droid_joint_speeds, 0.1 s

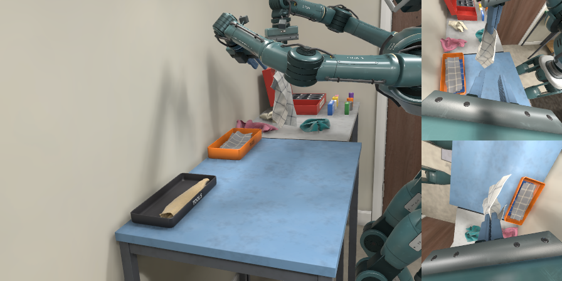R joints 116 19 -91 74 -68 105 -63, 487 -76 348, -2 -1 -100, 86 51 -2, 2. L joints 95 30 -70 61 132 -96 -67, 523 90 356, -26 -73 -64, -94 35 -1, 30. Torso joints 372. Base. Camera 124 1398 499, 40 -87 -28, -92 -40 -7

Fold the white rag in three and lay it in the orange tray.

[0.00, 0.00, 0.00, 0.00, 0.00, 0.00, 0.00, 1.00, 0.00, 0.00, 0.00, 0.00, 0.00, 0.00, 0.00, 0.73, 0.000, 0.000, 0.000, 0.00]
